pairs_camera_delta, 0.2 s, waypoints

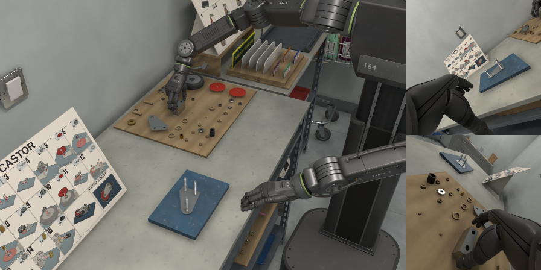R -90 -119 1621, 0 79 61, -46 54 -70, 71, tips 13 0 105, 20 83 106, 5 84 105, -8 34 55, -18 33 49. L 152 186 1102, -29 74 61, 95 30 9, 81, tips 13 10 103, 18 -89 104, 3 -90 105, -11 -90 102, -24 -88 86. Base. Camera 938, 0 -79 -61

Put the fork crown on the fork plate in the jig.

R: position x=+1 y=+6 z=+4 rotation rx=+0.0 ry=+0.1 rz=+0.0 grip=+1 thumb thumb_x=+0 thumb_y=-3 thumb_z=+0 index index_x=+0 index_y=-1 index_z=+0 middle middle_x=+0 middle_y=-1 middle_z=+0 ring ring_x=+0 ring_y=+0 ring_z=+1 little little_x=+0 little_y=+1 little_z=+0 | L: position x=+0 y=+0 z=+0 | base forward=+0 left=+0 turn_left=+0.0
